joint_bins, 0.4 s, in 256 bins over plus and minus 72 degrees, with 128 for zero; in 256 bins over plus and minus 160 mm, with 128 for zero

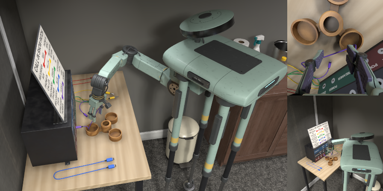R joints -9 100 -81 111 -87 97 -73, 452 423 90, 16 5 -99, -24 97 1, 56. Torso joints 609. Base. Camera -558 1023 1154, 57 -54 -62, -67 -74 3

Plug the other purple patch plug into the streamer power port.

130 137 122 125 139 127 185 131 128 128 128 128
